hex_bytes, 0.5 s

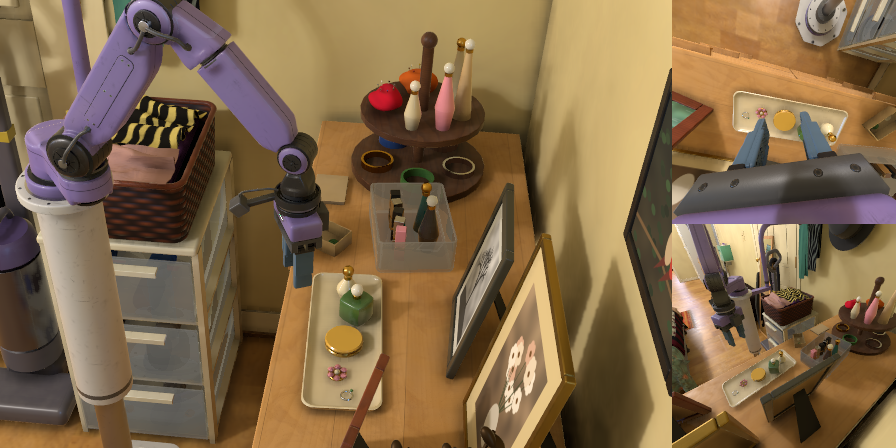R -39 877 1040, 0 100 0, -33 0 94, 45. Camera 1062, 2 60 80, 100 -2 0

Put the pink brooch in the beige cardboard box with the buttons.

730695AC07EF80B37D868
